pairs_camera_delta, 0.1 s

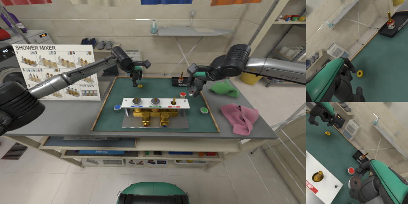R 187 -51 481, 1 67 74, -15 -73 67, 33, tips 15 21 124, 24 69 126, 6 69 125, -10 42 56, -22 41 51. L -86 -113 609, 0 69 73, -24 70 -67, 26, tips 16 -18 107, 16 -74 108, 6 -43 74, -10 -40 66, -21 -39 59. Base. Head 1 39. Camera 451, 0 -68 -74

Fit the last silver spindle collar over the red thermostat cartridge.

R: position x=-42 y=-2 z=-31 rotation rx=-0.3 ry=-2.9 rz=-3.1 grip=-15 thumb thumb_x=+2 thumb_y=+19 thumb_z=-4 index index_x=-1 index_y=-10 index_z=-2 middle middle_x=+0 middle_y=-9 middle_z=-3 ring ring_x=+0 ring_y=+0 ring_z=+0 little little_x=+1 little_y=-1 little_z=+1 | L: position x=-3 y=-15 z=+42 rotation rx=+1.0 ry=-1.1 rz=-1.2 grip=-2 thumb thumb_x=+1 thumb_y=-2 thumb_z=+0 index index_x=+0 index_y=+0 index_z=+0 middle middle_x=+0 middle_y=+0 middle_z=+1 ring ring_x=-1 ring_y=+0 ring_z=+0 little little_x=+0 little_y=+0 little_z=+1 | base forward=+0 left=+0 turn_left=+0.0
